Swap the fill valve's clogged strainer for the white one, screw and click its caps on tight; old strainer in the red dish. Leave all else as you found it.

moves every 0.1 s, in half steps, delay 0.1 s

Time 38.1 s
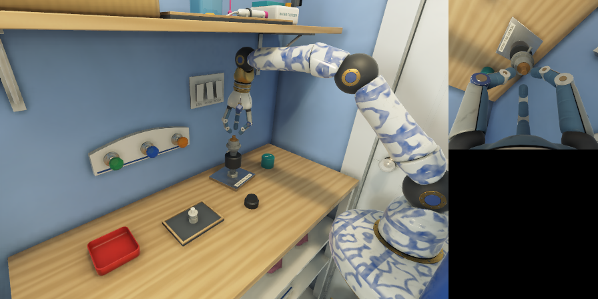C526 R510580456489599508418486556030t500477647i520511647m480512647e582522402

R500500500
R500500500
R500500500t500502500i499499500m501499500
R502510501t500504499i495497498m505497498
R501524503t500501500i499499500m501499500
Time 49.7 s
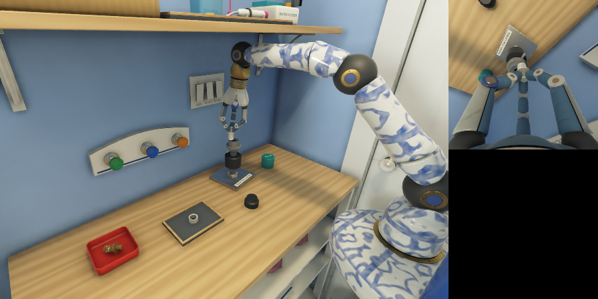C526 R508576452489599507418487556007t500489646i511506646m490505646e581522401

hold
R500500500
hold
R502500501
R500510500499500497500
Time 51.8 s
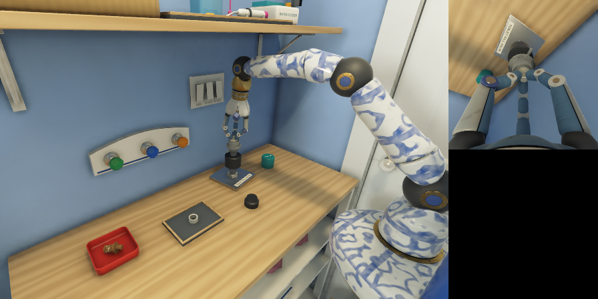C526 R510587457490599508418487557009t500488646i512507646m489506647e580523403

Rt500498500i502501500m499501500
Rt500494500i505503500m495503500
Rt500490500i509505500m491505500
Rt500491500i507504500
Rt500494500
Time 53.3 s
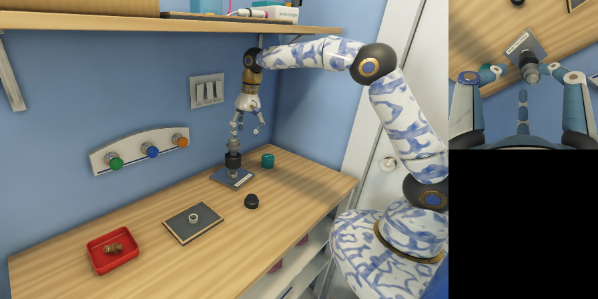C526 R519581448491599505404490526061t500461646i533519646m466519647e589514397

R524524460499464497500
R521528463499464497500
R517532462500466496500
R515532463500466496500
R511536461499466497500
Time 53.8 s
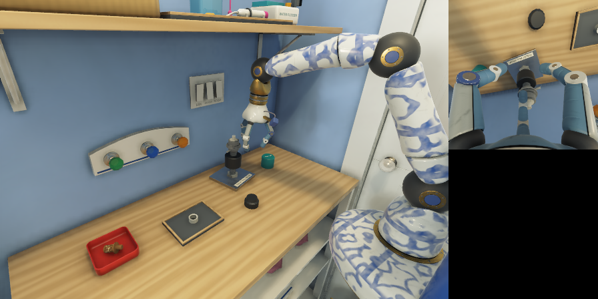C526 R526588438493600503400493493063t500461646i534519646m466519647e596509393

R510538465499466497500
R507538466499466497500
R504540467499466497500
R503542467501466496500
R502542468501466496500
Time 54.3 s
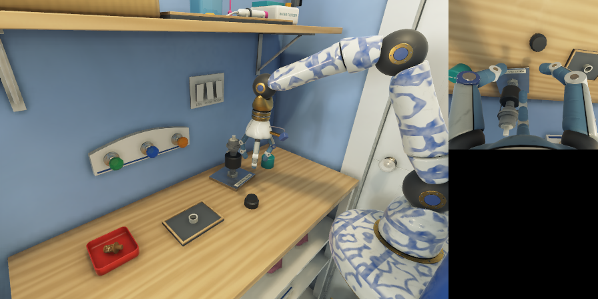C526 R528599428495600501408495461063t500461646i534519646m466519647e597508391

R499542470499464497500
R497544471499464497500
R496544473499466497500
R496544473499466497500
R494544476501466498500
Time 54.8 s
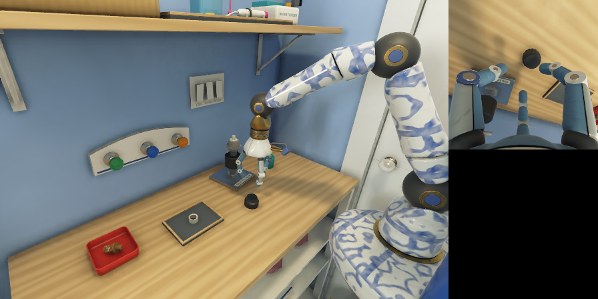C526 R528611419498600500426498432063t500461646i534519646m466519647e594510392

R496540479501470498500
R497532486501478498500
R499520493501486498500
R499510497
hold
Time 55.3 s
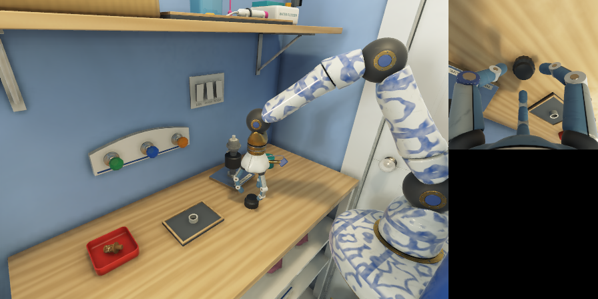C526 R527621415500600500445500417063t500461646i534519646m466519647e590513394

hold
R501512503
R501528503
R499532502
R500530500
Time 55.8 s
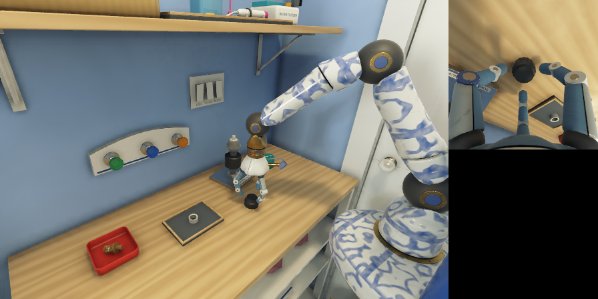C526 R527624415500600500445500416063t500461646i534519646m466519647e588514395

R500528500
R502528501t500502500i498499500m503499500
R500518500499500502500t500508500i493496500m508496500e490506498
Rt500512500i490494500m511494500
R500500500t500504499i495497499m506497498
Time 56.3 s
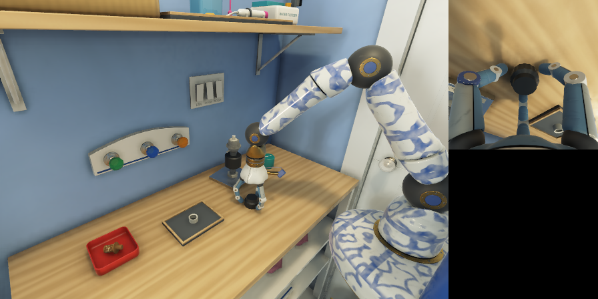C526 R527631415500600500445500416057t500463646i532518646m468518647e585516396

Rt500517494i478488491m522487490
Rt500531484i461478474m539478473
Rt500541474i453473458m547473458
R500498500500498500500i454474459m546473459
R500482500500494500500m545473460
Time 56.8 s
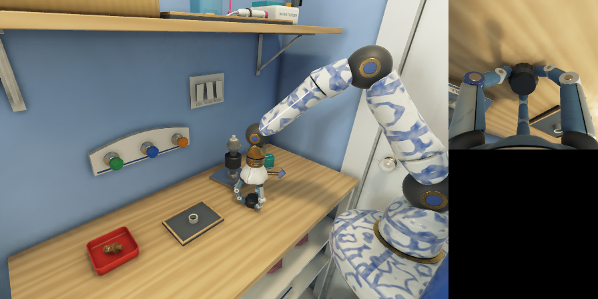C526 R527631415500600500445500416042t500471645i526514645m475515645e585516396

R497464501500490500500t500538477
R493444506500480500500
R487432512500470500500
R483424517500464500500
R481424520498464499500
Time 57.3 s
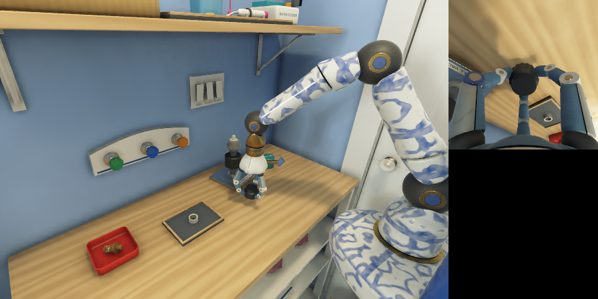C526 R525620416499600500459500409042t500472644i526515645m476516645e589513395

R481426527498464499500
R480428529500462500500
R478428532500462500500
R478430534500464500500
R479434541500464500500
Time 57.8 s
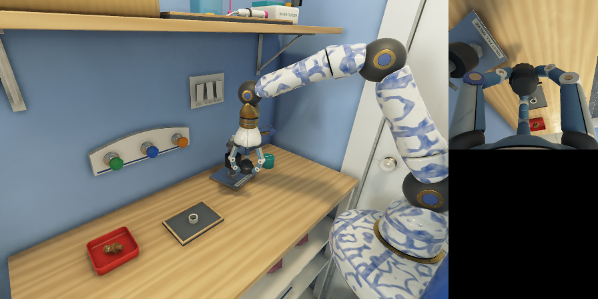C526 R519599423500600500493500400042t500472644i526515645m476516645e592513397

R478438545500462500500
R479444552500462500500
R479450558500464500500
R478458565500464500500
R481470570500464500500i453474459m544471460
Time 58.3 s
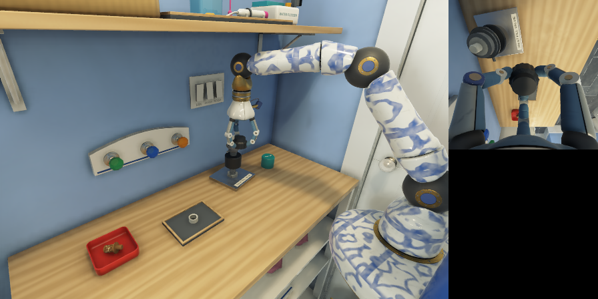C526 R513582436500600500528500404042t500472644i526515645m476516645e587519404

R484486573500464500500
R487502575500464500500
R491516559500470500500
R497522540500480500500
R499514519502490501500
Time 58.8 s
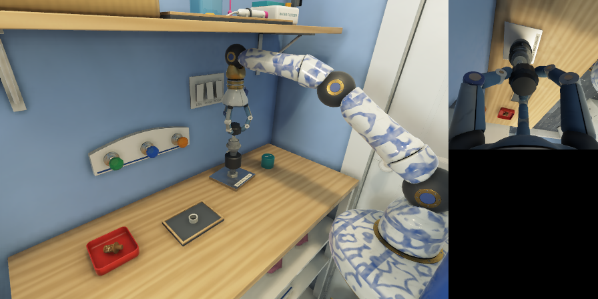C526 R509579455500600499558499419042t500472644i525515645m475515645e577535415

R500506506502496501500
hold
hold
R499512497
R500526496
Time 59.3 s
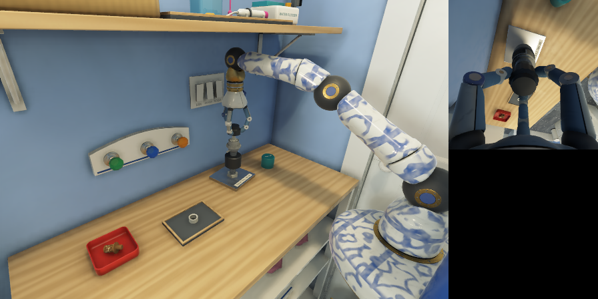C526 R509581458500600500562500422042t500472644i525515645m475515645e576537416

R501528496
R501524498
R500524500
R500522500
R500512500
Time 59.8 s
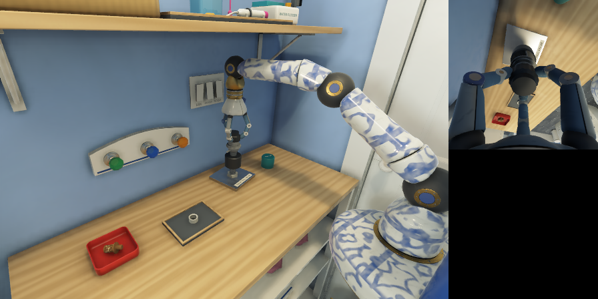C526 R509589457500600500562500422042t500472644i525515645m475515645e579534416

hold
hold
R500506500500544500500
R500506500500590500500
R500506500500606500500
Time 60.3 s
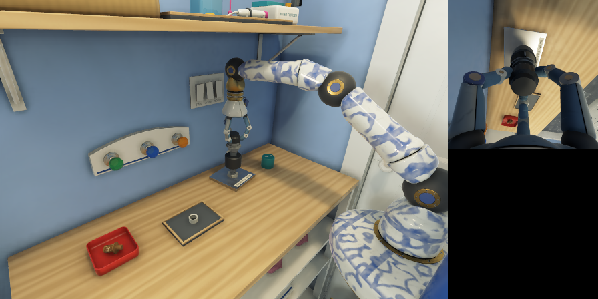C526 R509589457500600500543500410042t500472644i525515645m475515645e579534416

R500506500500606500500
R500506500501606498500
R500506500501606498500
R500506500500608500500
R500506500500608500500
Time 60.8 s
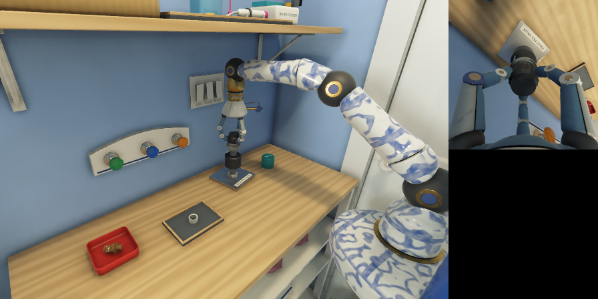C526 R509590457500600500447500415042t500472644i525515645m475515645e577533413

R500506500500606500500
R501504498501606498500
R501504498501606498500
R501504498500606500500
R501504498502606501500
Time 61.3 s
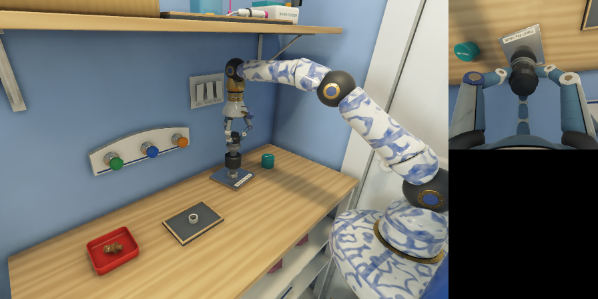C526 R510590457500600500400500500042t500472644i525515645m474515645e576532411

R501504498501608498500i455473460m546473460
R501504496501608498500
R501504496501606498500
R500504496500606500500
R500502496500606500500
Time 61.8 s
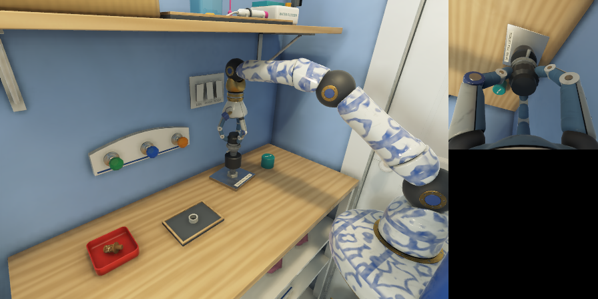C526 R510590457499600500446500584042t500472644i525515645m475515645e574532408

R500502496501606498500
R498502495501608498500t500529485i462477473m537476473
R498502495501608498500t500511496i485491494m515491494e485506483
R498502495500598500500t500499500i500500501m500500501
R498502495500560500500t500499500i500501500m499500500
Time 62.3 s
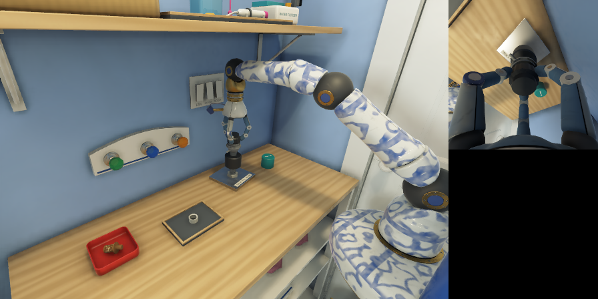C526 R510590457500600500542500591044t500472644i527515645m475517646e571533405

R499502497500522500500t500498500i500501500m499499500
Rt500498500i500500499m498499500
R499502497500494500500t500494501i503502500m494502500
R501500498498456499500t500493501i505502500m492503500
R502500501498416499500t500494501i505503501
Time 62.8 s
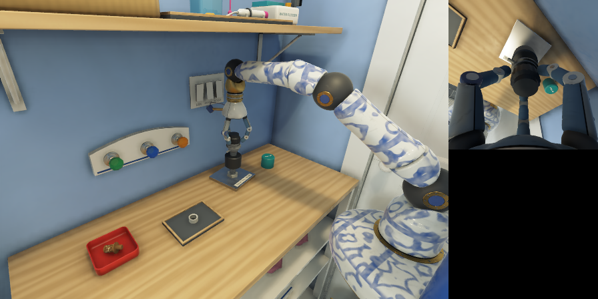C526 R509590456500600500552500585053t500467645i531518646m470518646e571533404

R502500501500398500500t500496501m497501500
R502498501500394500500i501501501
R502498501498394499500
R503500503498396499500t500499500
R501500503497396501500
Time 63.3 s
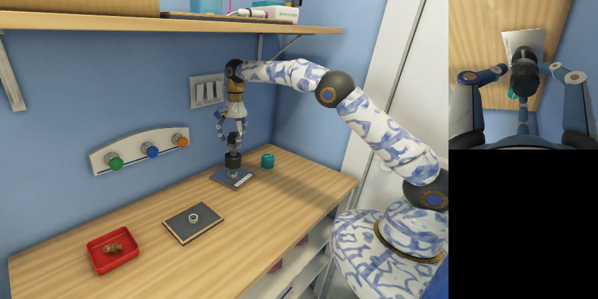C526 R510590456500600500459500591063t500461646i534520647m466520646e573532406

R501498503497394501500
R501500503500396500500
R499500502500396500500
R500498500500394500500
R501500503498394499500
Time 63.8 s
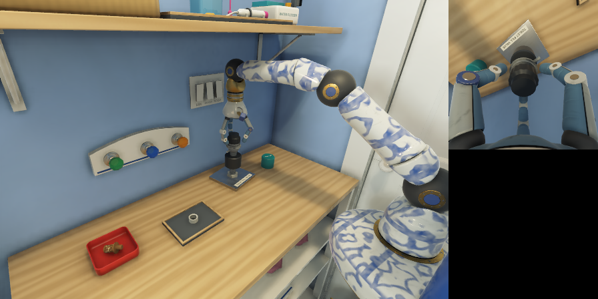C526 R510590457500600500401500514063t500461646i534520647m466520646e575532409

R500500500498394499500
R499500502500396500500
R500500500499396502500
R500500500497396501500
R497500501498394499500
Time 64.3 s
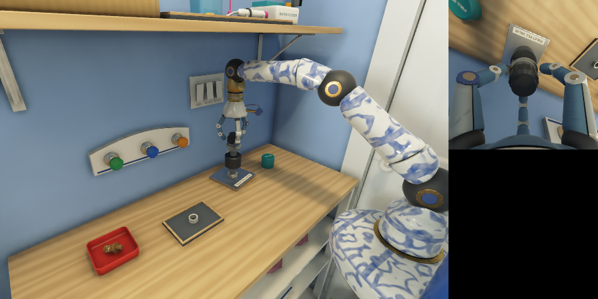C526 R510590457500600500435500424063t500461646i534520647m466520646e577532413

R497500501500394500500
R500500500500394500500
R501498498500394500500t500502500i498498500m502499500
R498498499499396502500t500508500i493495500m507496500
R500500500497402501500t500511500i489494500m510494500
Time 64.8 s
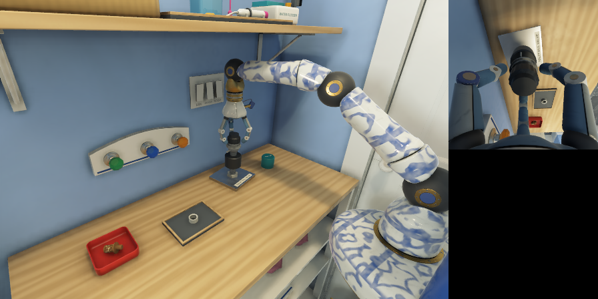C526 R509590457500600500530500404061t500462646i533519647m467520646e578534415

R502500501500440500500t500508501i493496500m507496501
R500500500500480500500t500510497i486492494m513492495
Rt500525488i467480480m532481481
Rt500538476i454473461m545474462
R500498500502508501500i455473462m544475464
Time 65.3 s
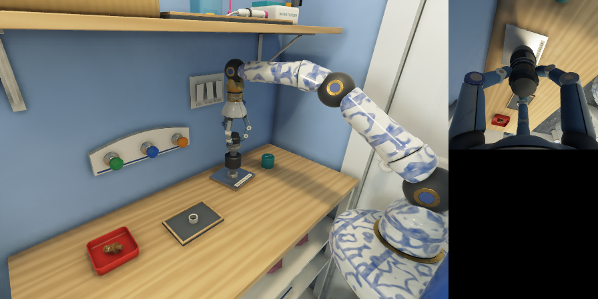C526 R509590457500600500562500422044t500471646i526516646m474515646e579534417

R500498500502544501500t500537477i455473461m545474463
R500496500500584500500t500537476i453472459m545473461
R502496501500602500500t500538476i453472458m545472460
R502496501502606501500
R503496499503606499500
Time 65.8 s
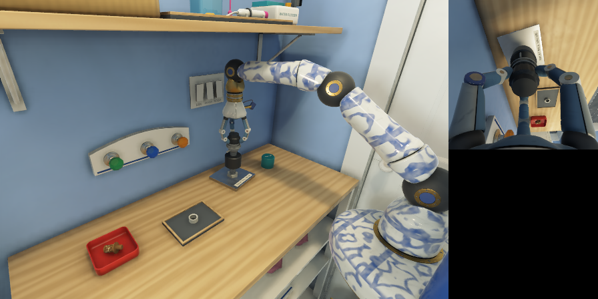C526 R509590457500600500503500400042t500472645i527515646m476516645e578534416

R503496499501604498500
R503496499500604500500
R503496499502606501500
R501496498503606499500i452474457m544472460
R501496496501606498500
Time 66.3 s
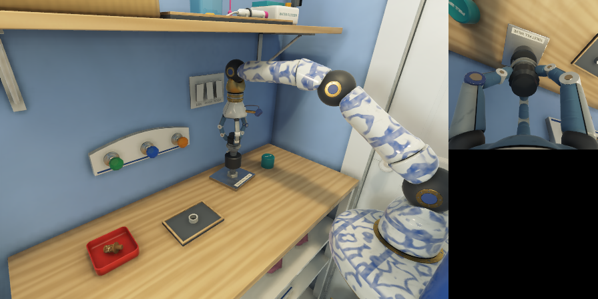C526 R510591457500600500418499443042t500472645i527515646m476516645e577532413

R501496496501606498500
R501496496503606499500e490498481
R501496496503606499500
R501496496502606501500
R501496496500604500500i453473459
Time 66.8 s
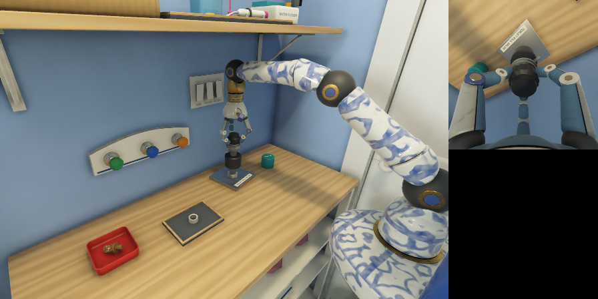C526 R510591457500600500408500540042t500472645i526516645m475515645e575532409

R500496496501604498500
R500496496501606498500
R500496496500606500500
R500496496500606500500
R498496495501604498500t500530483i461477472m538477473
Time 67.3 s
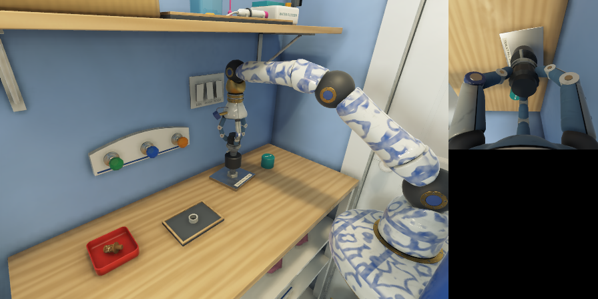C526 R510591457499600500484500599042t500472645i526516645m475515645e573532406

R498496495501604498500t500511496i484491494m515491494
R498496495500598500500t500499500i500500501m500500501
R499496497500560500500t500499500m499500500
R499498497500520500500t500498500i500500499m499499500
Rt500497500i500500499m499499499
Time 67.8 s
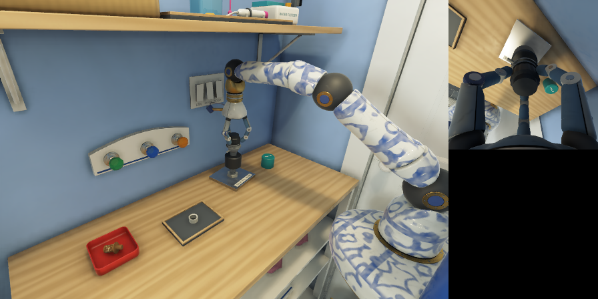C526 R509590456500600500557500582048t500471645i529517647m473518647e571533404

R501500498500492500500t500494500i503502499m495501499
R502500501500456500500t500493501i505502500m493502500
R502498501498416499500t500494501i505502500
R502498501498398499500t500496501i503501500
R502500501500394500500
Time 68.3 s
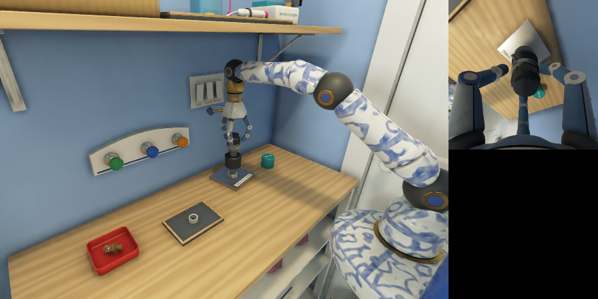C526 R509590456500600500518500598061t500463646i534520646m466520646e572533405

R504500501500396500500t500498500
R503500503498396499500
R501500503498394499500
R501500503497394501500
R502498501497396501500
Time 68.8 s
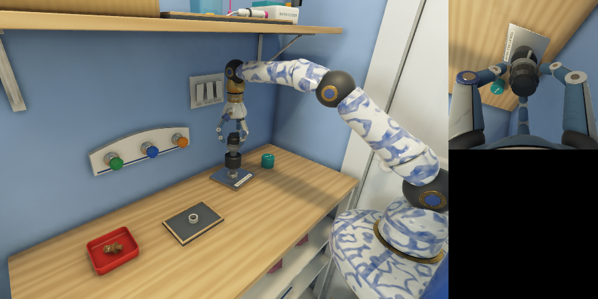C526 R510591457500600500427500568063t500460646i534520646m466520646e574532408

R499500502500394500500
R499500502500394500500
R500500500498396499500
R501500503498396499500
R499500502500394500500
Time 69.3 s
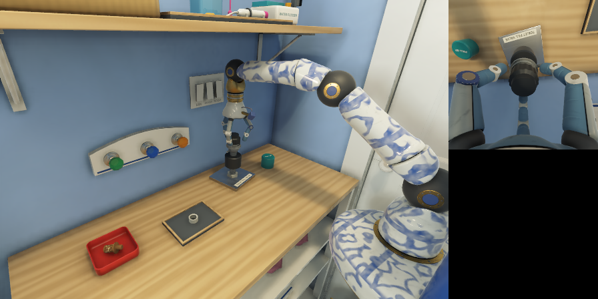C526 R510591457500600500403500475063t500460646i534520646m466520646e576532411

R500500500499394502500
R498498499499394502500
R499498502500396500500
R500500500500394500500
R500500500498394499500e500504504
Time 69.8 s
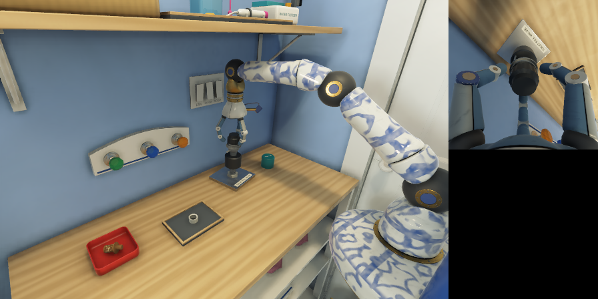C526 R509590457500600500470500405063t500460646i534520646m466520646e578533414

R498500499498396499500t500502500i498499500m502499500
R497500497500394500500t500508500i493496500m507496500
R500500500499402502500t500511500i490494500m510494500
R502498501499440502500t500511500i490494500m509495500
R500500500500480500500t500510497i487492495m513492495
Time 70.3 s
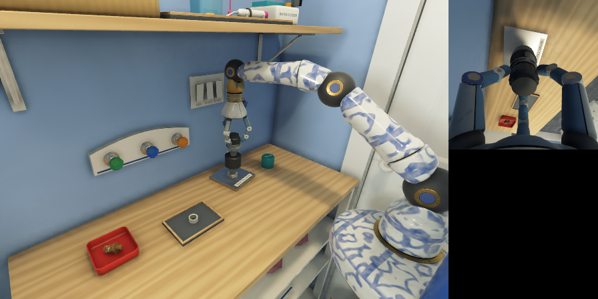C526 R509591457500600500559500419048t500469646i528517647m472516647e579534416

Rt500524488i468481481m532482481
Rt500538477i455473462m546475462
R500498500500508500500t500539475i453473459m547475460
R502498501500544500500i453473459m547475460
R502498501500584500500i452473458
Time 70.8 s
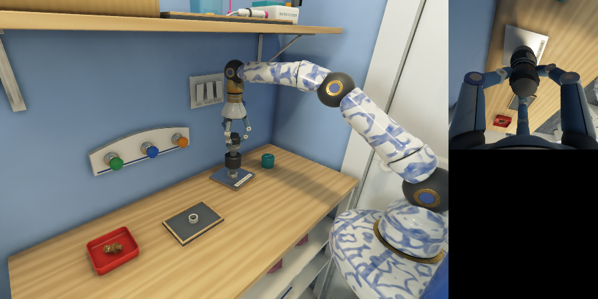C526 R509591457500600500557500418043t500472645i527515646m474514645e579534416

R503498499502602501500
R503498499502606501500
R503498499500606500500
R503498499501606498500
R501500498503606499500
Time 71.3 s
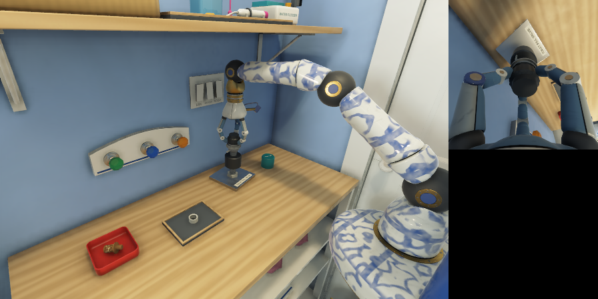C526 R509591457500600499464499407043t500472645i527516646m474513645e578533414

R501500498503606499500
R501500496500606500500m547477460
R501500496500606500500
R501500496503606499500
R500500496503606499500
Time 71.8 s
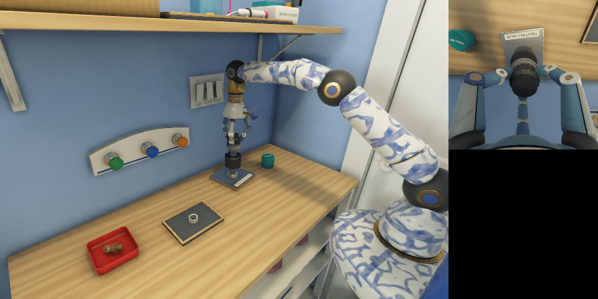C526 R510591457499600500402499481043t500473645i527516646m474514645e576532411

R500500496501604498500
R500502496501604498500
R499502497501606498500
R497502497501606498500
R497502497501606498500
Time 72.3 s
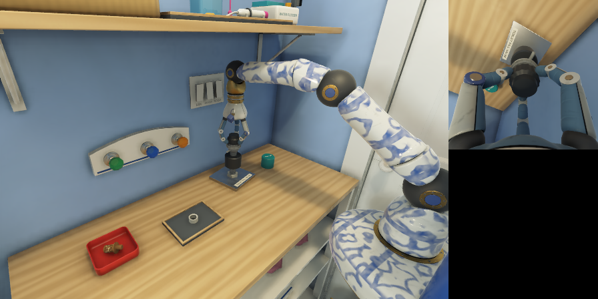C526 R510591457500600500431500572043t500472645i527516645m474514645e574532408

R497502497500606500500t500537477m548478460
R497502497500604500500
R497504497501604498500
R497504497501606498500i452474459
R496504499500600500500
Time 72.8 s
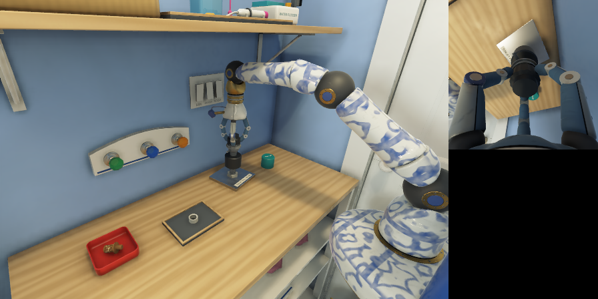C526 R510592456500600500524500597043t500473644i529511645m477519645e572532405

R498504499500562500500t500534479i448482458m542467460
Ri445487459m537461461
Ri444493460m535457460
Rt500531481i444494460m534456460
Rt500525487i449490466m533462468
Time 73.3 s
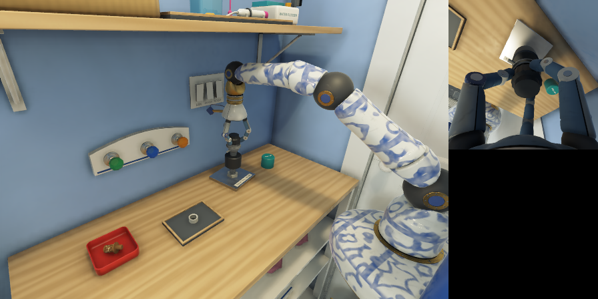C526 R509592456500600500557500582042t500476643i531502644m483527644e571532404

R499500502500498500500t500509496i481494493m513488494
R499500502500496500500t500500499i500499500m501501500
R499498504t500500499i501500500m500502500
R499496504t500500499i501501500m500502500
R498494506t500499500i501501500m500501499
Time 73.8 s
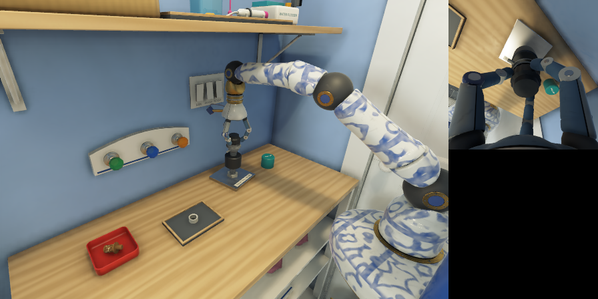C526 R509592456500600500556500583047t500473643i533502644m481528645e571533404

R500494506500492500500t500495501i503505501m495501500
R501496503500454500500t500490503i502511502m491500501
R504498501500414500500t500493503i493512502m490488502
R504500500500396500500m492489502
R502500501498400499500t500499501m495493501
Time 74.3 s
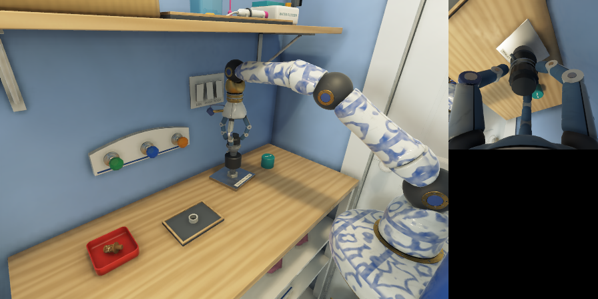C526 R510591457500600500516500599056t500463646i532514646m471523646e572533405

R502498501498438499500i495499500
R502500501500480500500t500501500i500501500m500499500
R501500498500512500500t500518494i480488491m522487492
R500500500500530500500t500535484i461477474m540476475
R500502500500536500500t500541475i452472457m547473460
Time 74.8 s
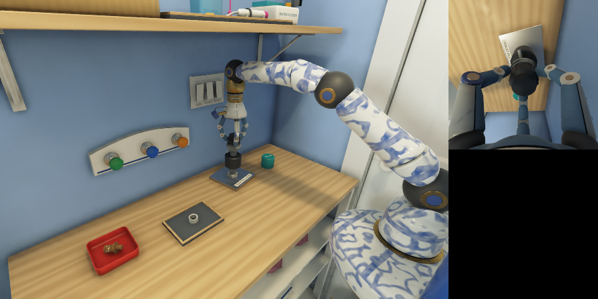C526 R510591457500600500485500599044t500471645i526515646m474515645e573532407

R501500498500538500500t500537477i452475458m544474462e491502490
R498500499500538500500m542472463
R496502499502536501500i449478458m540470464
R496502499502522501500t500536478i449479458m539470464
Ri448481458m538468464
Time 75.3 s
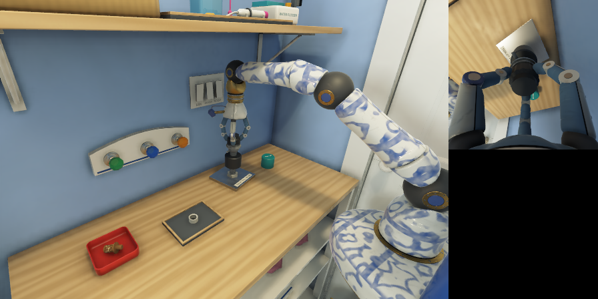C526 R510591457499600500517500599042t500472644i529509645m479519644e572532405

hold
Ri447482458m537466464
Rt500528485i455482468m534473473
R497500501498502499500t500510496i483494494m512489494
R497500501498500499500t500499500i500500501m500500501
Rt500499500i500501500m499501500
R496502499t500499500i501501500m499501500
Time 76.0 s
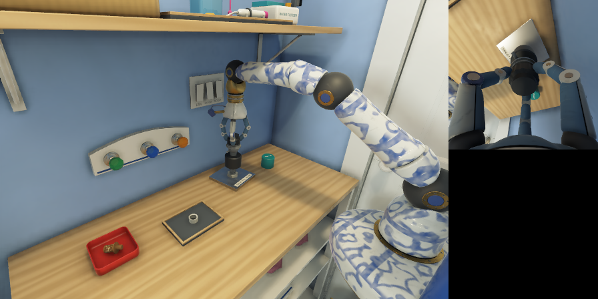C526 R510591457500600499516501599045t500470644i530509646m478520645e571533405

Rt500499500i501501500m499500500
Rt500495500i505504500m495501500
Rt500492502i504506501m492500501
R500492500i503507501m491500501
R502468501m494498501
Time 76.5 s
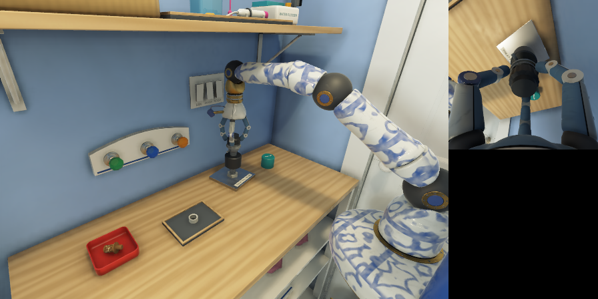C526 R509591457500600499517501599055t500465645i534513646m472522645e571533405

R506448502503498499500t500496501i502505500m494500501
R515444506504490500500t500493501i505505500m493502501
R531454514506482502500i505505500
R557478529507476503500
R577506539510470502500m498500500
